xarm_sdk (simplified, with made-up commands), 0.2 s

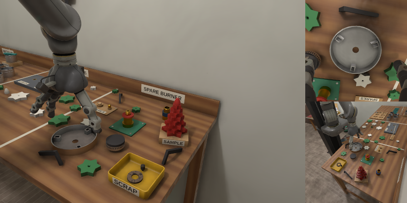R 398 -42 887, 0 1 -100, -22 98 1, 152, tips 0 -91 176, 30 125 157, 0 88 178, -30 122 159. Camera 64 -576 1239, 74 52 -43, 59 -80 5
arm.set_servo_cartesian([398.4, -41.7, 887.3, 179.4, 0.3, -167.5])
arm.set_gripper_position(850)
arm.move_thumb(0.0, -91.2, 175.6)
arm.move_index(30.3, 124.6, 157.0)
arm.move_middle(0.0, 88.4, 178.3)
arm.move_ring(-30.3, 122.4, 159.1)

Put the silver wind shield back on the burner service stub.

arm.set_servo_cartesian([397.9, -40.1, 866.3, 179.1, 0.0, -167.2])
arm.move_thumb(0.0, -91.7, 175.6)
arm.move_index(30.3, 124.8, 157.4)
arm.move_middle(0.0, 88.3, 178.4)
arm.move_ring(-30.3, 125.8, 155.8)
